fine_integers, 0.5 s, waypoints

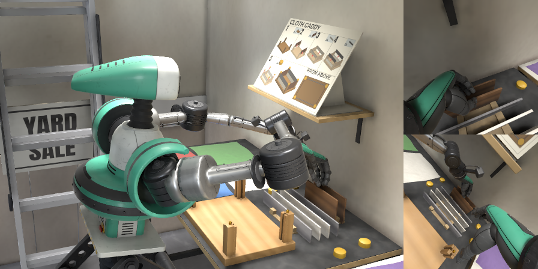R 511 -80 1044, 0 0 -100, 96 30 0, 96, tips 15 -12 123, 21 106 124, 4 106 125, -13 107 122, -28 104 102. L 715 27 929, 0 -45 -89, -100 1 -1, 12, tips 16 -35 123, 21 -61 125, 4 -63 125, -12 -63 122, -28 -65 109. Base. Camera -305 -1227 1660, 38 86 -34, 92 -40 2
51139,-7988,104362,18614,25253,-36,9600,1494,-1203,12306,2112,10565,12424,394,10633,12532,-1255,10669,12163,-2815,10436,10223,71536,2747,92921,19494,-19698,4750,1176,1573,-3540,12253,2091,-6109,12454,415,-6323,12458,-1239,-6340,12165,-2766,-6550,10938,0,0,0

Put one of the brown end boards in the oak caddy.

51135,-7977,104365,18614,25252,-36,9600,1492,-1200,12307,2112,10562,12425,393,10631,12533,-1256,10666,12164,-2815,10434,10224,71687,2515,89334,19489,-19699,4755,1505,1489,-3127,12476,2092,-6213,12572,420,-6307,12575,-1240,-6360,12166,-2756,-6564,10935,-2,6,1
